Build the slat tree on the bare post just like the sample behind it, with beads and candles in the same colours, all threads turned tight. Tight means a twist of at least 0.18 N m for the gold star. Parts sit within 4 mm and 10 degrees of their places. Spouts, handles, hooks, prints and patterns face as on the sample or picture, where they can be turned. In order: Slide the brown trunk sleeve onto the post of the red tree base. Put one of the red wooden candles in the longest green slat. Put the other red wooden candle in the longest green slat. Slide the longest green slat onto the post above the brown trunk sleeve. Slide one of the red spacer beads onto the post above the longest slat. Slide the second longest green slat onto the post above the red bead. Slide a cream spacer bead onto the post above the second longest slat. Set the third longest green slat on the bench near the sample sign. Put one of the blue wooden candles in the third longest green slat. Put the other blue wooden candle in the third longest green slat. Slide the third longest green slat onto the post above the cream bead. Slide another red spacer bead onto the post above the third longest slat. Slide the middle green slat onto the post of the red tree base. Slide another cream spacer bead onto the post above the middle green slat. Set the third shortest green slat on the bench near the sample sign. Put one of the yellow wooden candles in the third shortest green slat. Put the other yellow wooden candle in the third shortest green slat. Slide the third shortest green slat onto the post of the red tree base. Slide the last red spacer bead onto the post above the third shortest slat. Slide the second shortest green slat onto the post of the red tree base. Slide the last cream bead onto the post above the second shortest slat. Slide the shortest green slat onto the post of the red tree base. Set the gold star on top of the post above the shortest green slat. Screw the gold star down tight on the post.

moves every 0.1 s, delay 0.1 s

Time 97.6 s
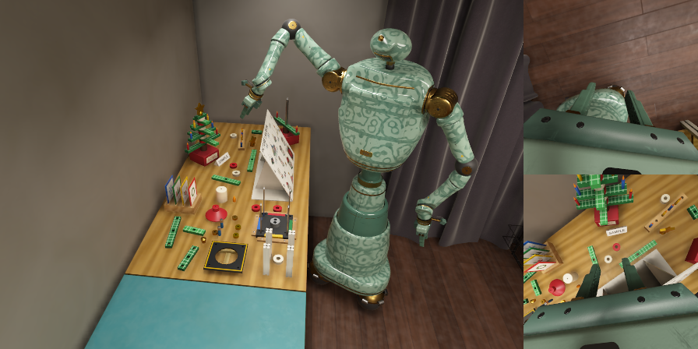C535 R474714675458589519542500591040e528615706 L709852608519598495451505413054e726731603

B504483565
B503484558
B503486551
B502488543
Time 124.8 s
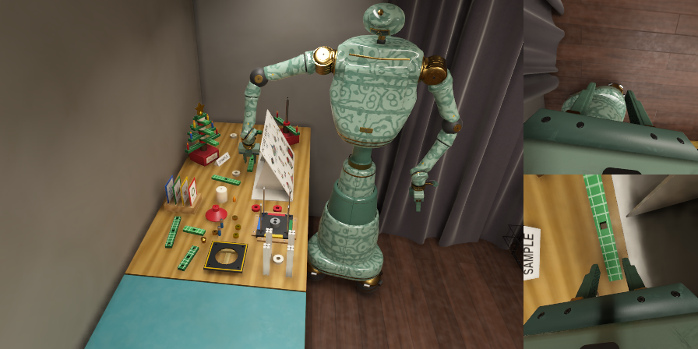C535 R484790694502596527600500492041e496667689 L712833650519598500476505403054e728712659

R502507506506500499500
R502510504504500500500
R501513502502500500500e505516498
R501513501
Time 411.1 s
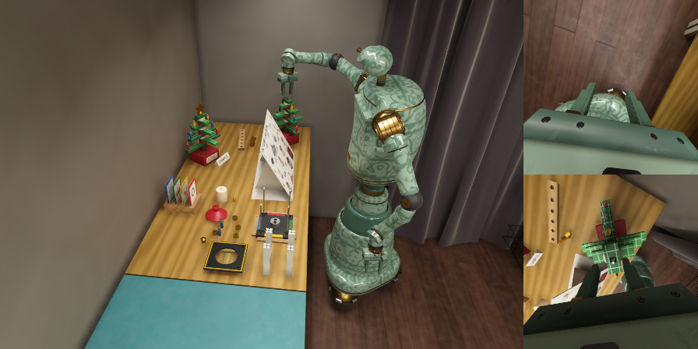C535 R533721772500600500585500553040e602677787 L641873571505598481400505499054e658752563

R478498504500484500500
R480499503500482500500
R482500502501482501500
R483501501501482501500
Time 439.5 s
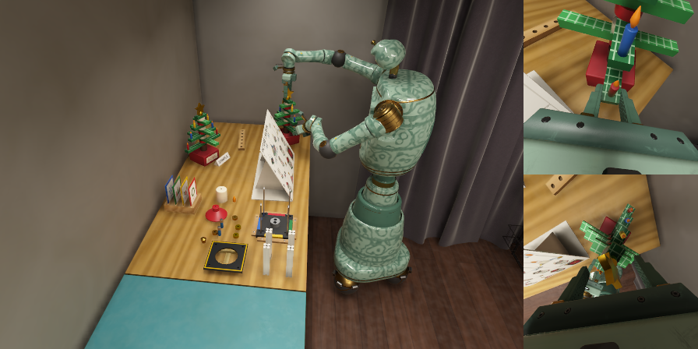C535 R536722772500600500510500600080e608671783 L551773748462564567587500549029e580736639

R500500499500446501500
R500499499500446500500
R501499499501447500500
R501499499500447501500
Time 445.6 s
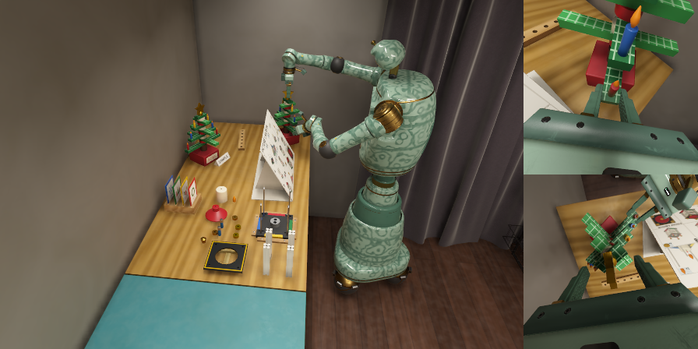C535 R537723771500600500510500400080e607680784 L551773748462564567587500549029e580737639

R500499500500447501500
R500499501500447501500
R500500500500447500500
R500500500501446501500
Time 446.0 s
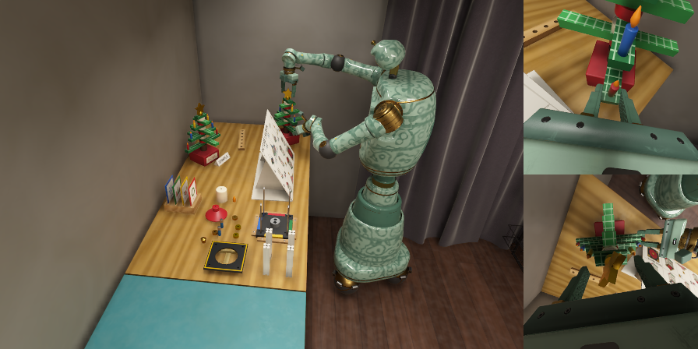C535 R537723772500600500576500435080e607678784 L551773748462564567587500549029e580737639

R500499500501446501500
R500499500500446501500
R499499500500446500500
R500500500500446500500
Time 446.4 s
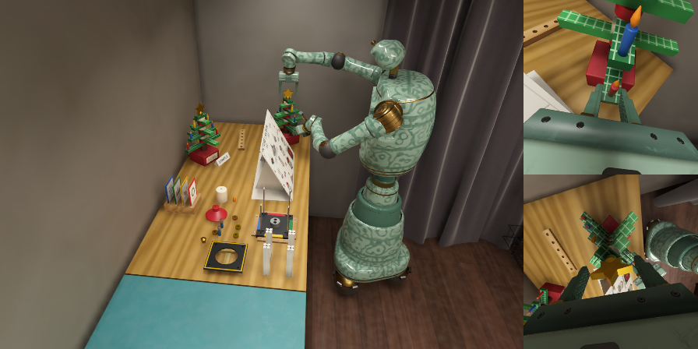C535 R537723772500600500600500509080e607675783 L551773748462564567587500549029e580737639

R499499500500446501500
R500499500500447501500
R500499499501447501500
R500499499501446501500
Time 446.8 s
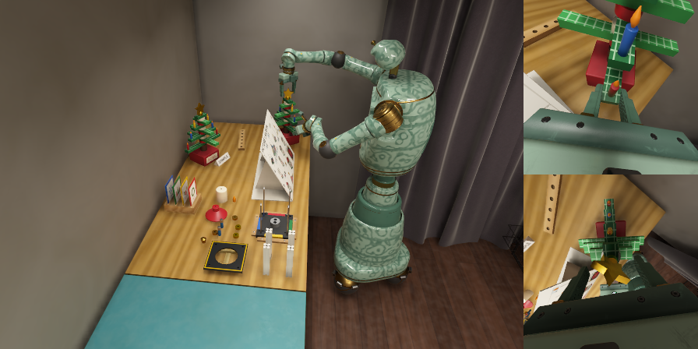C535 R536723772501600500564500577080e608673783 L551773748462564567587500549029e580737639

R500499499500446501500
R500500499500446501500
R500500499500446501500
R500499499500447501500
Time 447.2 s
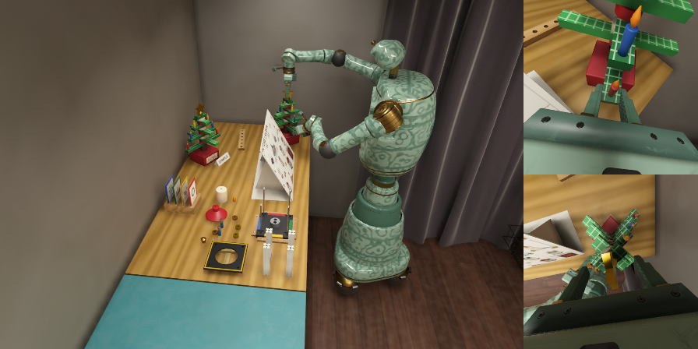C535 R536723772500600500490500599080e608671783 L551773748462564567587500549029e580737639

R500499499500447500500
R500499499501446500500
R501500499501446501500
R501499499500446501500
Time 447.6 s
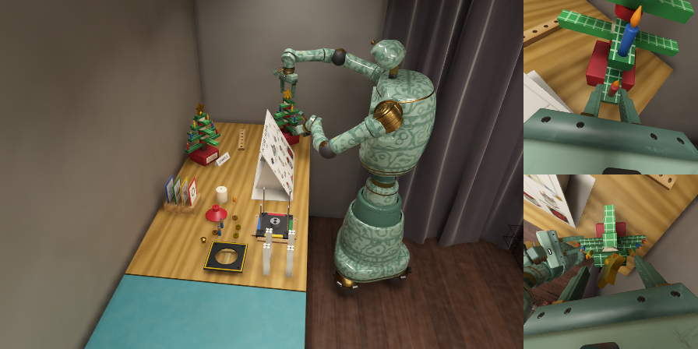C535 R536723771500600501422500563080e608669782 L551773748462564567587500549029e580737639

R501499500500446500500
R501499499500446500500
R501500499500447501500
R501500499500447501500
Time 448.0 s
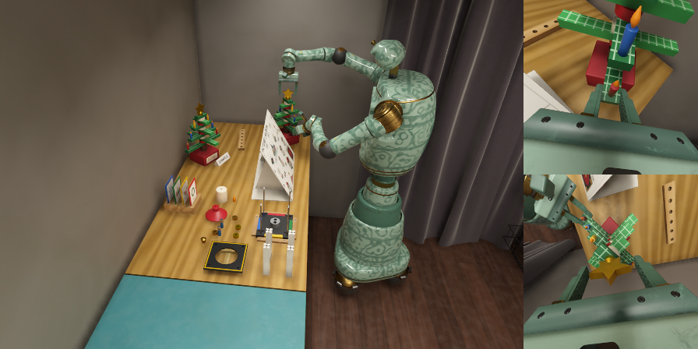C535 R536723771500600500401500489080e608668782 L551773748462564567587500549029e580737639

R501499500501446501500
R501499500501448500460
R501499500500458500460
R501500500500471500460
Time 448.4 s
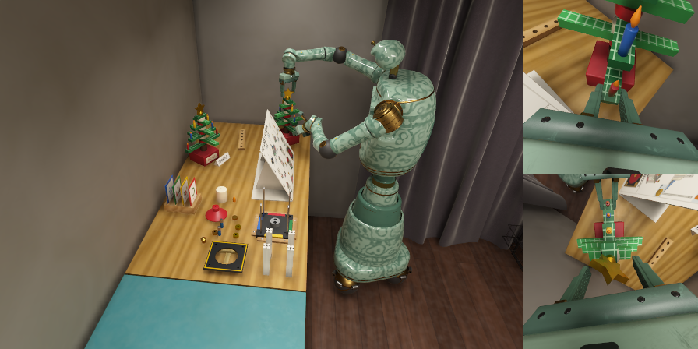C535 R537723771500600500436500423044e608666782 L551773748462564567587500549029e580737639

R501500500500485500460
hold
hold
hold
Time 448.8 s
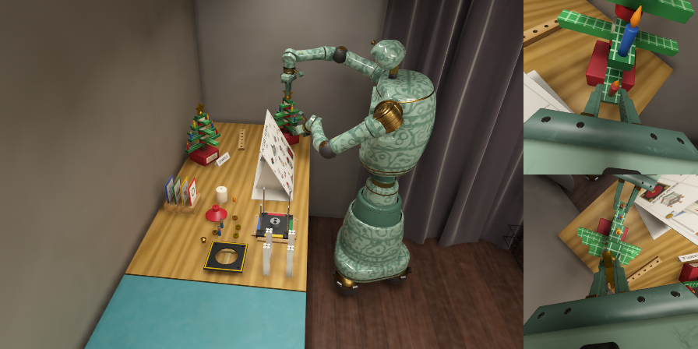C535 R537723771500600501452501412011e608666782 L551773748462564567587500550029e580737639

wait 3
R500499498
hold
hold
R500499498499512500500
R500499498499525500500
R500499498499539500500
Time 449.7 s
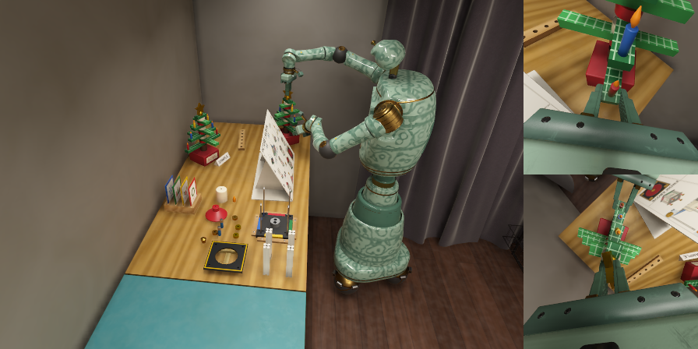C535 R537723771500600501442501419011e608666782 L551773748462564567587500550029e580737639

R500499498499549500500e500507502 Le501500501
R500499498499553500500
R499499498499554500500
R499499498499554500500
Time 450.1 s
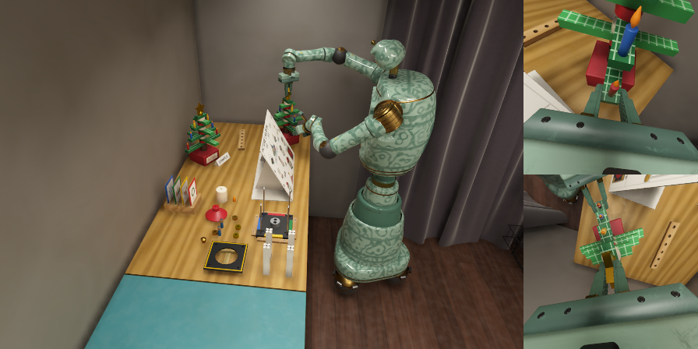C535 R537723771500600501403501475011e608668782 L551773748462564567587500550029e580737639

R499499499499555500500
R499499499499555500500
R499499499499554500500
R499499500499554500500
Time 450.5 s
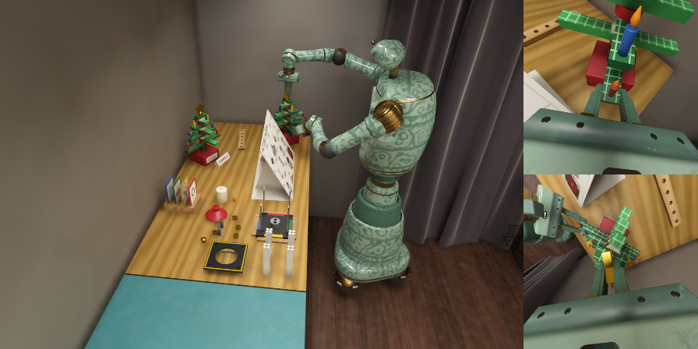C535 R536723771500600501414500551011e608670782 L551773748461564566587500550029e580737639

R499499500499554500500
R500500500499555500500
R500500500499555500500
R500500501499554500500
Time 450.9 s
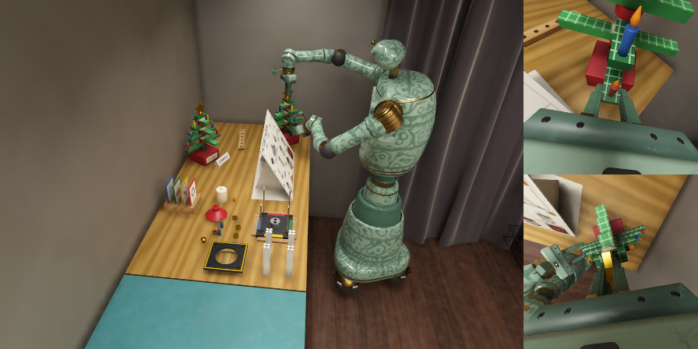C535 R536723771501600501477499597011e607671782 L550773748461564566587500550029e580737639

R500500501499554500500
R501500501499554500500
R501500501499554500500
R501500501499554500500
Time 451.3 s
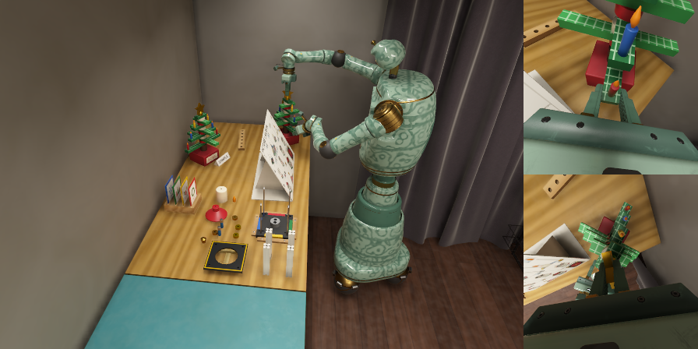C535 R536723771501600501553499585011e607672783 L550773748462564567587500550029e580737639

R501500501499554500500e502509503
R502500501499554500500
R502500501499554500500
R502500500499553500500
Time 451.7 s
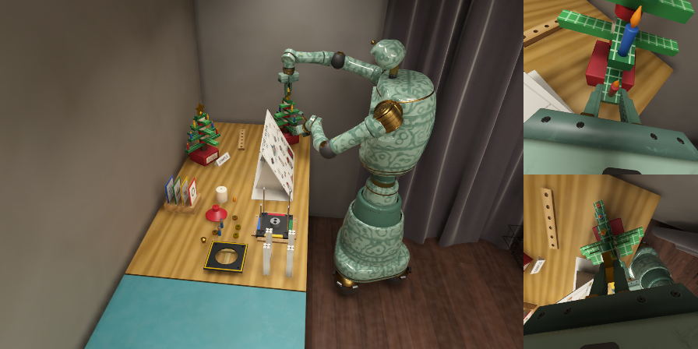C535 R537723771500600501598499522011e607675783 L551773748462564567587500550029e580737639

R502500500499554500500
R502500500499554500500
R502500499499554500500
R502500499499554500500
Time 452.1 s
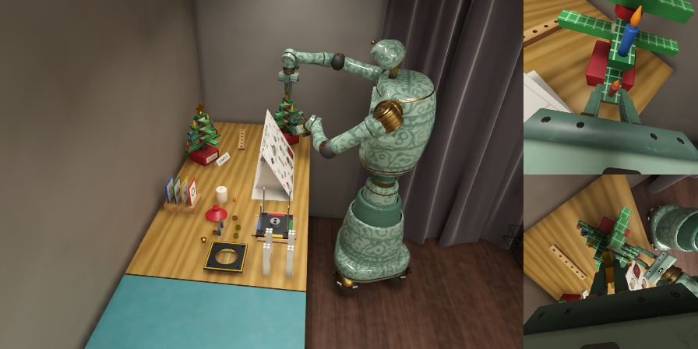C535 R537723771500600501584500446011e607677784 L551773748462564567587500549029e580737639

R501500499499553500500
R501500499499553500500
R501500499498552500500
R501500499498542500500
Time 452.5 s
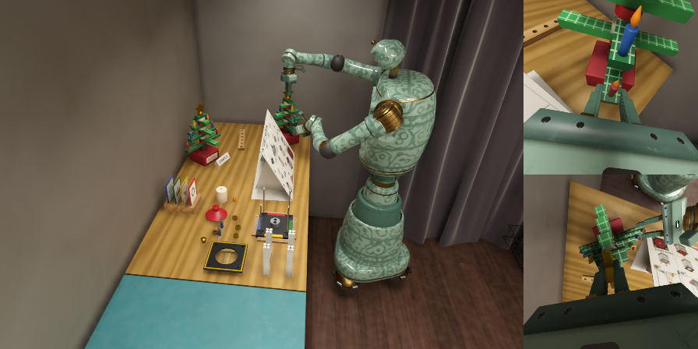C535 R537723771500600501522501402011e607680784 L551773748462564567587500549029e580737639

R501500498499529500540
R501500498499515500540
R501500499499505500540
R501499500499501500533
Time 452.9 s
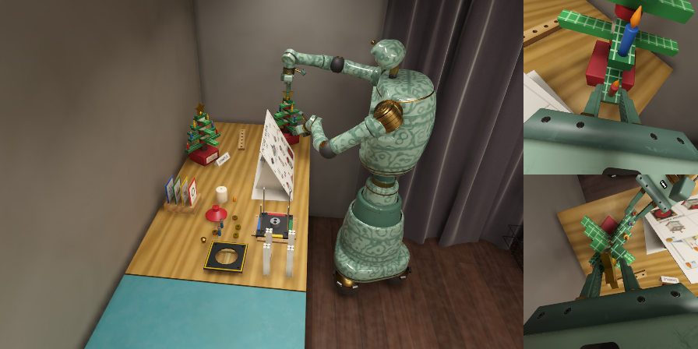C535 R537723771500600501486501401047e607681783 L551773748462564567587500549029e580737639

hold
hold
R500500500500497501500
R500499500500488501500
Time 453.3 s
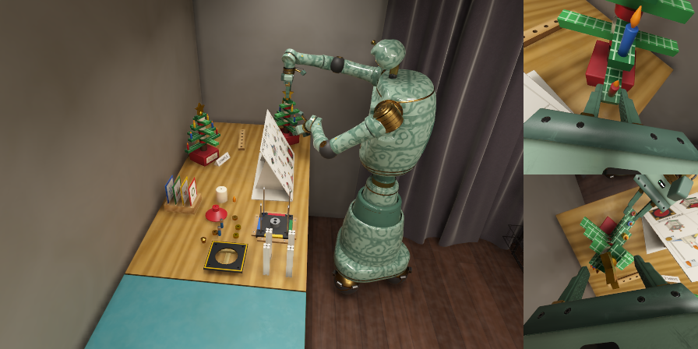C535 R537723771500600500485500401080e607681784 L551773748462564567587500549029e580737639

R500499500500476500500
R500499500500461500500
R500499500500451501500
R501499500500447501500e501497501
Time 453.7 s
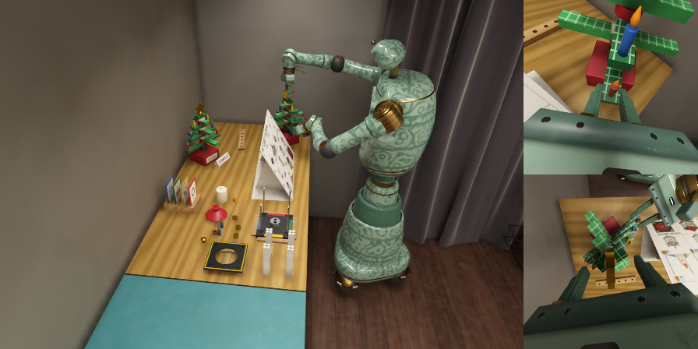C535 R537723771500600500528500404080e607679784 L551773748462564567587500549029e580737639

R501499500501447501500
R500500500501447501500
R499499500500446501500
R500499500500446500500
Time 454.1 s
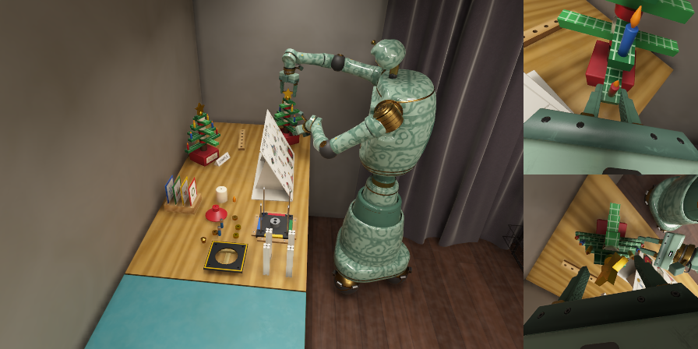C535 R537723771500600500588500452080e608677784 L551773748462564567587500549029e580737639

R500499500501446500500
R499499500501446501500
R499499500500446501500
R500500500500446501500
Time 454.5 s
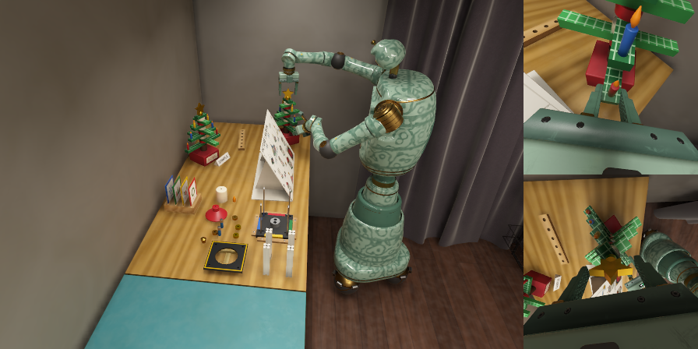C535 R537723771500600500596500529080e607674783 L551773748462564567587500549029e580737639

R500499500500447501500
R500499500500447501500
R500500499501446501500
R500500499501446501500
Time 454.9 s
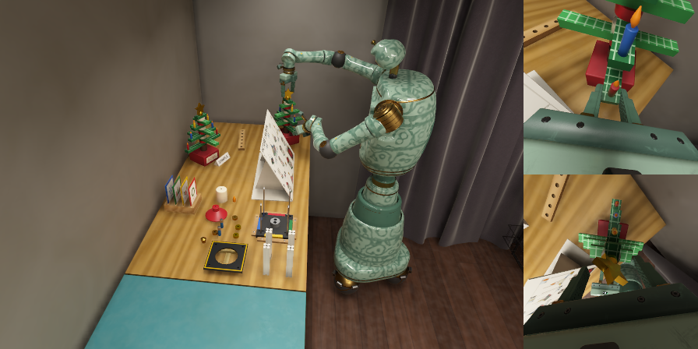C535 R536723772500600500547500588080e608672783 L551773748462564567587500549029e580737639

R500499499500446500500
R500499499500446500500
R500499499500447501500
R500499499500447501500
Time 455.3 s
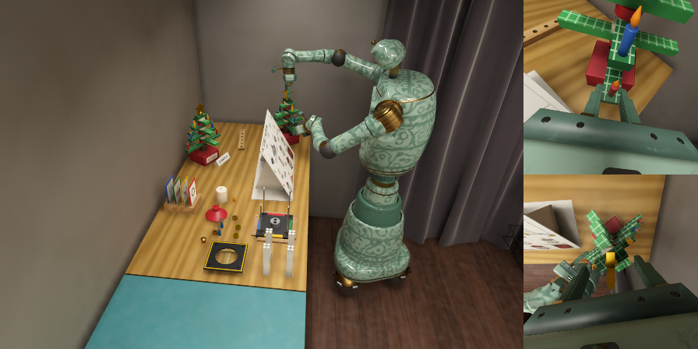C535 R536723771500600500470500595080e608670782 L551773748462564567587500549029e580737639

R501499499500446501500
R501500499500446501500
R501500499501446501500
R501499499501446501500
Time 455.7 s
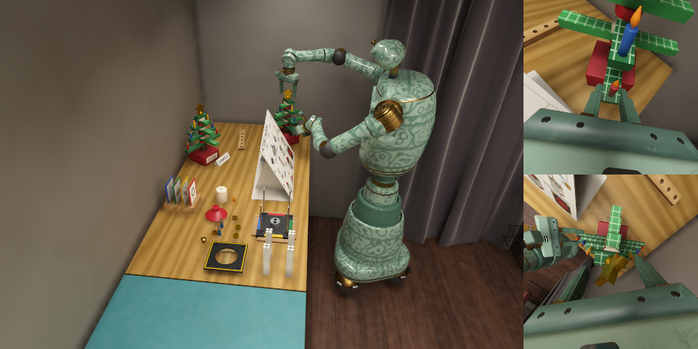C535 R536723771500600500411500546080e608669782 L551773748462564567587500549029e580737639

R501499499500446500500
R501499500500447500500
R501500500500447500500
R501499499500446501500
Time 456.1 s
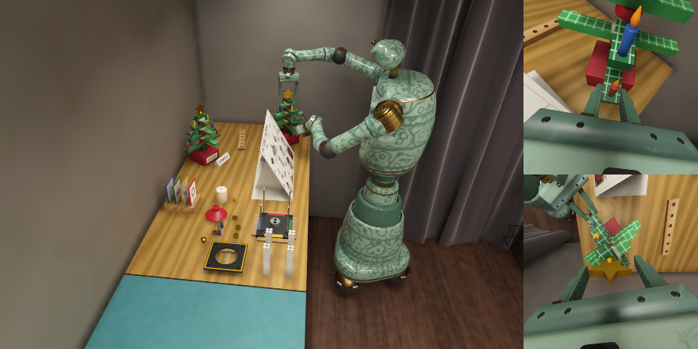C535 R537723771500600500405500469080e608667782 L551773748462564567587500549029e580737639

R501499500501448501460
R501499500501459501460
R501500500500471500460
R501500500500485500460
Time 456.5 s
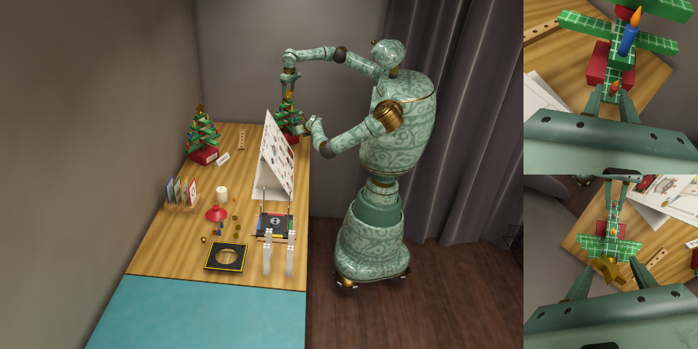C535 R537723771499600500445500417040e609666782 L551773748462564567587500549029e580737639

R500500500500495500460
R500499499
hold
hold
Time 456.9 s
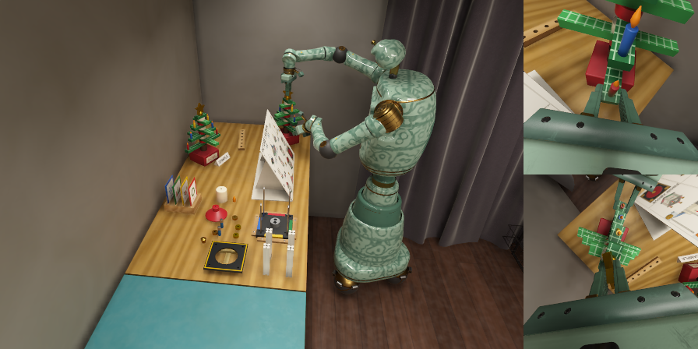C535 R537723771500600501452501412011e609666782 L551773748462564567587500550029e580737639

hold
R500499499499512500500
R500500499499526500500
R499500499499539500500
R499500499499548500500e499507501 Le500501500
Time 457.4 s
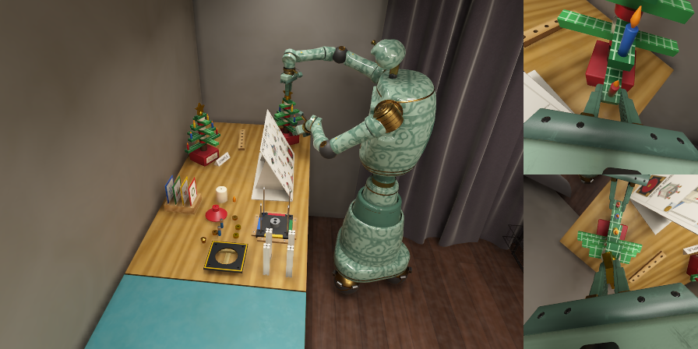C535 R537723771500600501432501427011e608667782 L551773748462564567587500550029e580737639

R499500499499553500500
R499500499499554500500
R499500499498554500500
R499500500498554500500
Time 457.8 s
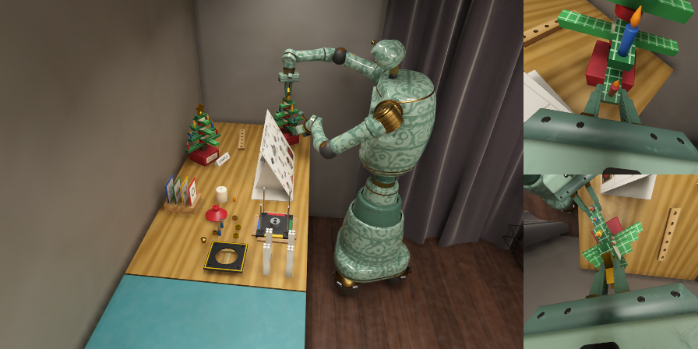C535 R537723771500600501400500495011e608669782 L551773748462564567587500550029e580737639

R499500500498554500500
R500500500498554500500
R500500500499554500500
R500500500499553500500
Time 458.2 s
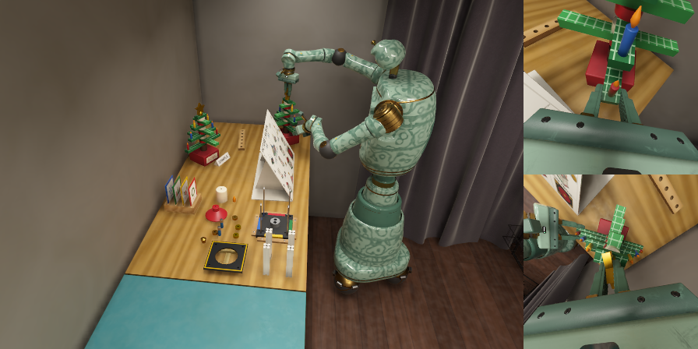C535 R536723771501600501426500568011e608670782 L551773748462564567587500550029e580737639

R500500500499553500500
R500500501499554500500
R501500501499554500500
R501500501499554500500
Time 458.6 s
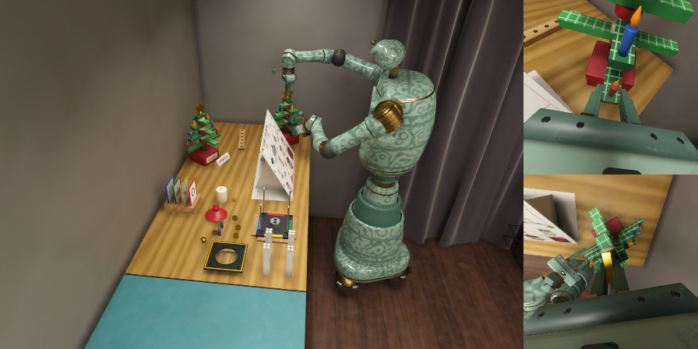C535 R536723771501600501496499600011e607671782 L551773748462564567587500550029e580737639

R501500500499554500500
R501500500499554500500
R501500500499554500500e501510503
R502500500499554500500
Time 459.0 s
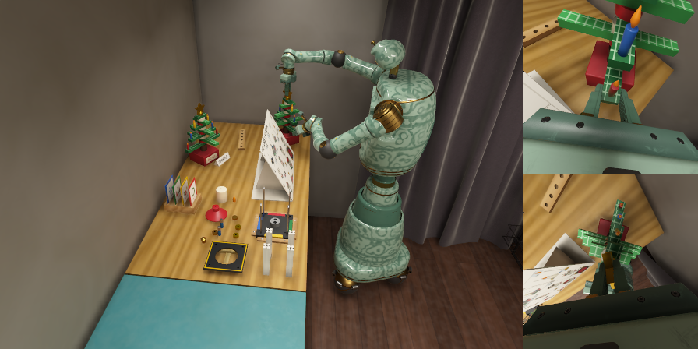C535 R536723771501600501568499573011e607673783 L551773748462564567587500550029e580737639

R502500500499554500500
R502500500499554500500
R502500499499553500500
R502500499499553500500
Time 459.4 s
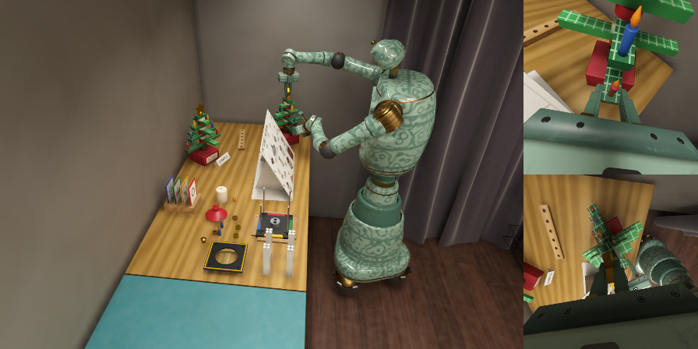C535 R537723772500600501600499503011e607676783 L551773748462564567587500550029e580737639

R502500499499554500500
R501500499499554500500
R501500499499554500500
R501500499499554500500
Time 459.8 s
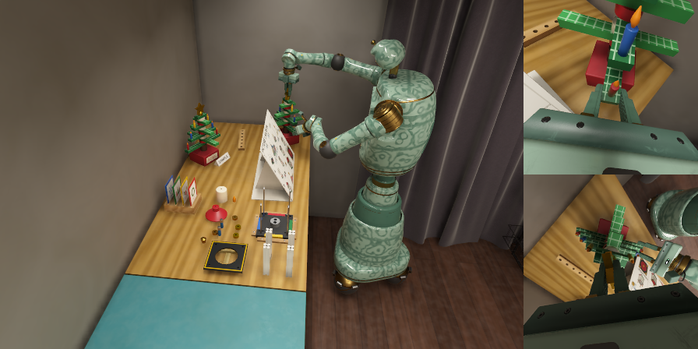C535 R537723771500600501572500431011e607678784 L551773748462564567587500550029e580737639

R501500499499554500500
R501500499499551500500
R501500499499541500500
R500500499499529500540
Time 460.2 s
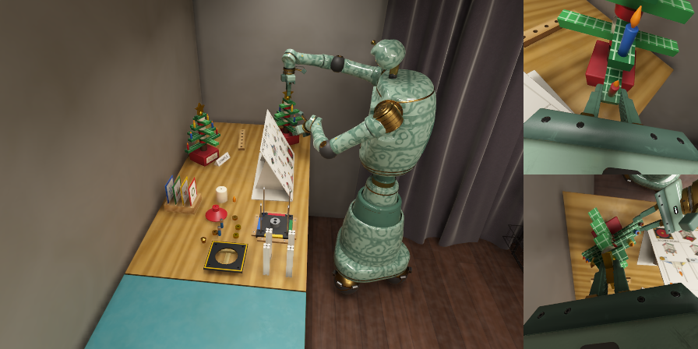C535 R537723771500600501506501400011e607681784 L551773748462564567587500550029e580737639

R500500499499516500540
R500500499499506500540
R501500500499501500536
hold
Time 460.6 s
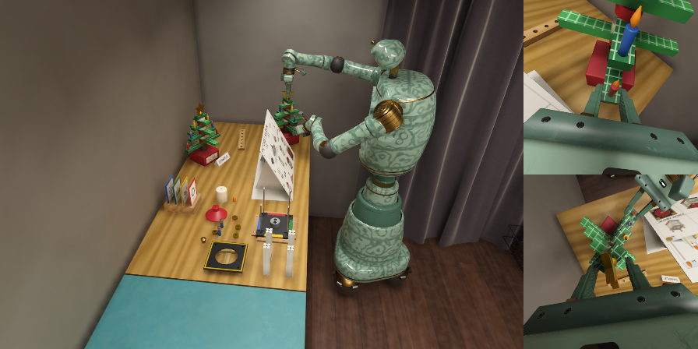C535 R537723771500600500485500401066e607681784 L551773748462564567587500550029e580737639

hold
R500499499500498500500
R500499499500488501500
R500498500500475501500
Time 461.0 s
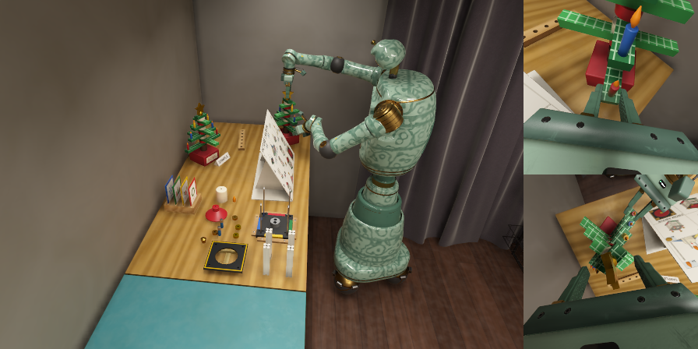C535 R537723771500600500488500401080e607681784 L551773748462564567587500550029e580737639

R501499501500462500500
R501499500500452500500
R500499500500447501500
R500499501500447501500
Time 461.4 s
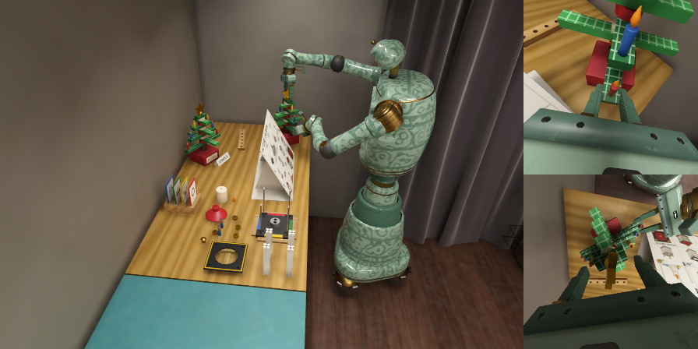C535 R537723771500600500546499411080e607678784 L551773748462564567587500550029e580737639

R500500501501447501500
R500499500501446501500
R500499500500446501500
R500499500500447501500
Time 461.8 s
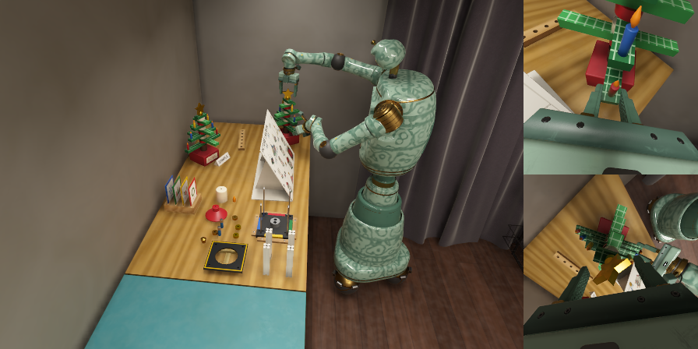C535 R537723771500600500595500470080e608676784 L551773748462564567587500550029e580737639

R500500500501447501500
R500500500501447501500
R500499499500447500500
R499499499500447500500
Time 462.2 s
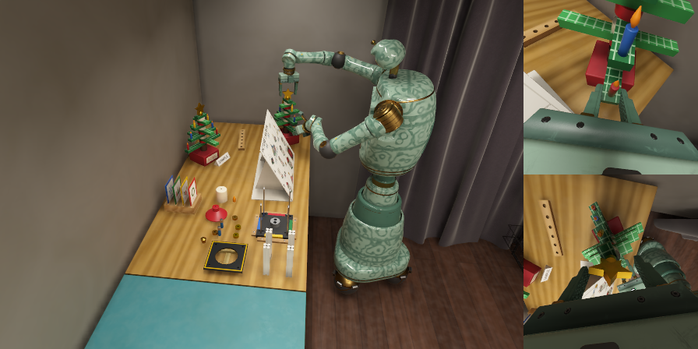C535 R537723772500600500589500546080e608673783 L551773748462564567587500550029e580737639

R499499499500446501500
R500499500500448501500
R501499500500459501500
R500500500500471501500
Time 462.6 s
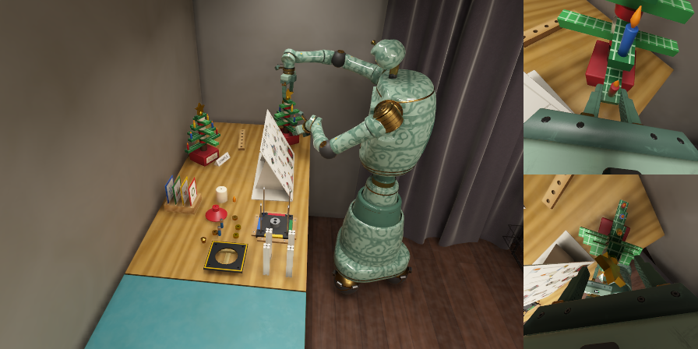C535 R536723771500600500533500594080e608671783 L551773748462564567587500550029e580737639

R500500500501485500500
hold
R501499500500500500500
R501499500500500500460
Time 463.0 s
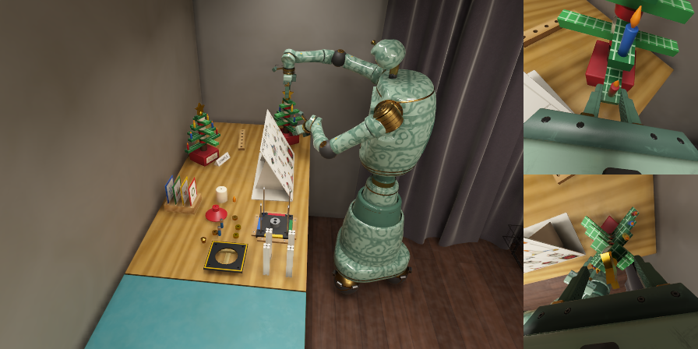C535 R536723771500600501514499599080e608671783 L551773748462564567587500550029e580737639

R500499500500500500460
R500499500500500500460
R500500500500500500460
R501500500500500500462
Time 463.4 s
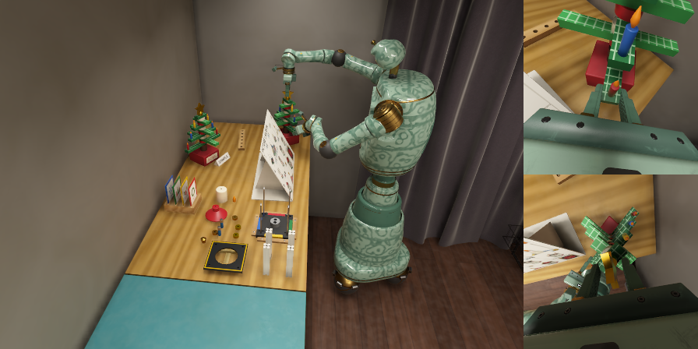C535 R536723771500600500514500599023e607671782 L551773748462564567587500550029e580737639

hold
hold
hold
R501500500499511500506
R501501500499522500500e499507502
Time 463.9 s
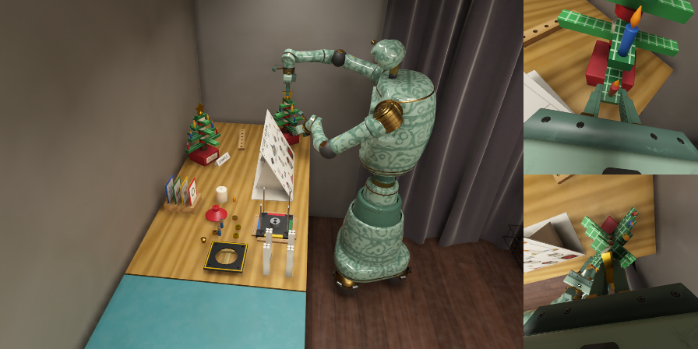C535 R536723771501600501515499599011e607671782 L551773748462564567587500550029e580737639

R501502500499533500500
R501502500499541500500
R501503500499545500500
R501503500499545500500
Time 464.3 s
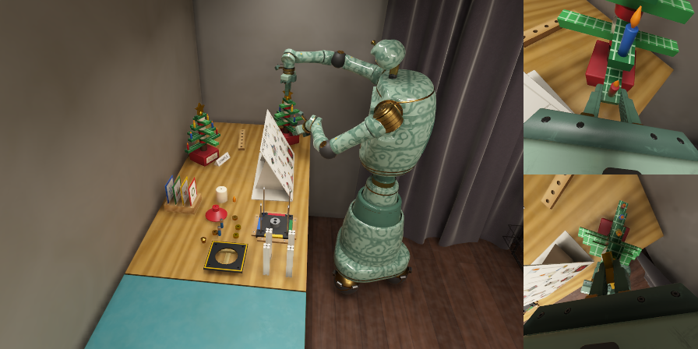C535 R536723772500600501561499579011e607673783 L551773748462564567587500550029e580737639

R502503500499546500500
R502503500499546500500
R502503499499546500500
R501503499499544499500
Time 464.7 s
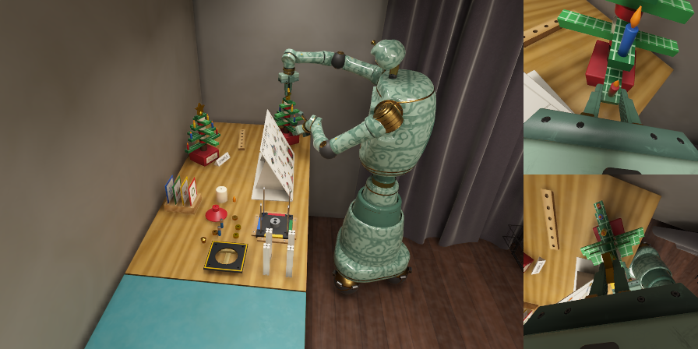C535 R537723772500600501597500525011e608675784 L551773748462564567587500549029e580737639

R501503499499536499500
R501503499499526500500
R501503499499515500500
hold
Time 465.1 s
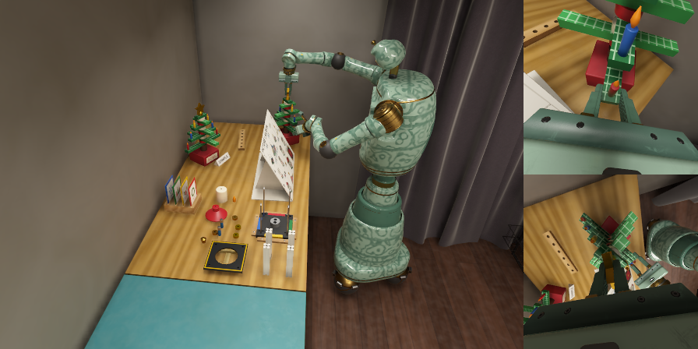C535 R537723772500600501598500481011e608676784 L551773748462564567587500549029e580737639

hold
R501503499499523500500
R501503499499542500500
R501503499499533500500
